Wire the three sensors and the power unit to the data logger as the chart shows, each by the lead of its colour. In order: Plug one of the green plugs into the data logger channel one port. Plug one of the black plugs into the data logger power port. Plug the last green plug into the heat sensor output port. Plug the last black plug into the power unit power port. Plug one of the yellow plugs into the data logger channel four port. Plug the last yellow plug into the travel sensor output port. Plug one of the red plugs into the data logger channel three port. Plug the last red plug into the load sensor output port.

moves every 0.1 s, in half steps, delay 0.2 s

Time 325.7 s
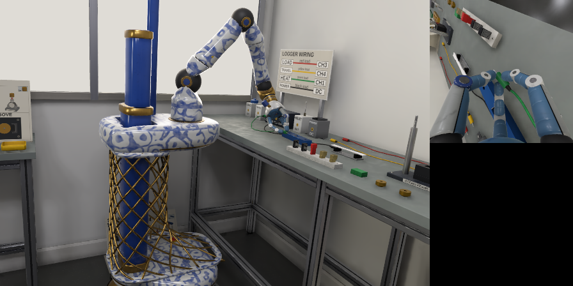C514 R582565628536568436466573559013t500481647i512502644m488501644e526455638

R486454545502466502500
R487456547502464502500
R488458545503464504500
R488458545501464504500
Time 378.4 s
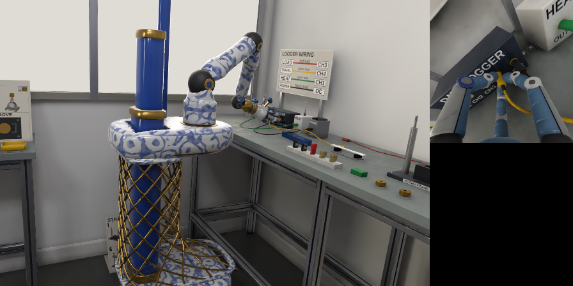C514 R592570722590534528483585451011t500484646i510506645m489507646e543477668

Rt500498499i502501499m498501499
Rt500493500i508505501m493504500
Rt500492500i510506501
Rt500495501i512507502
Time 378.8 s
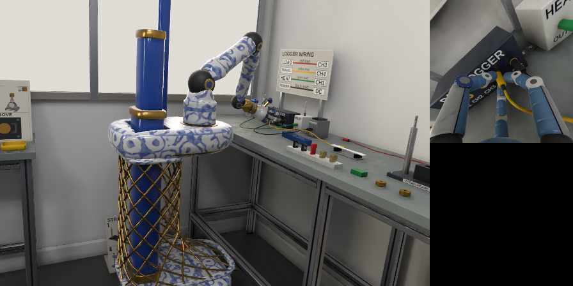C514 R592571722590535528483585450015t500482645i511506645m487508646e543477668

R502500500t500500501i511506502
Ri510506502
Ri509505502
Ri508505502
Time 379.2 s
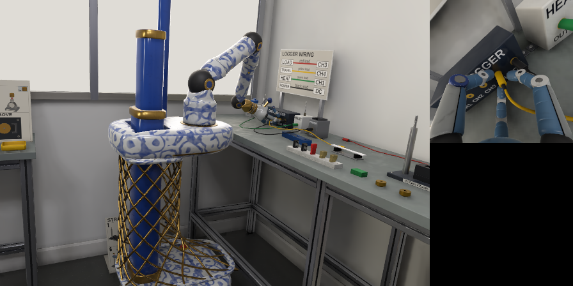C514 R592570723590535528483585450028t500478646i518511645m481511646e543477668

R502496500t500499501i507504503
R496486501t500498501
R486476501
R476464501502500502500t500499500i504501501
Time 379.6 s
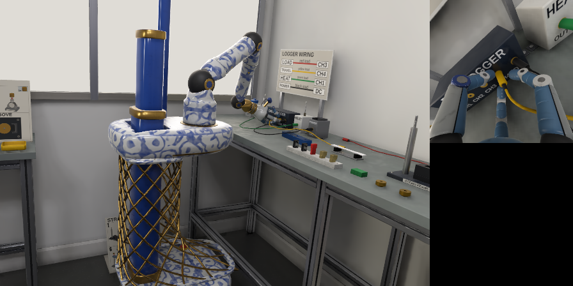C514 R592570723590535528482585450030t500479647i521513647m481511646e542476668

R466454502507500503500i498499500
R461452499516500507500i495497499
R460452495522502510500i494497498
R473458485525506514500
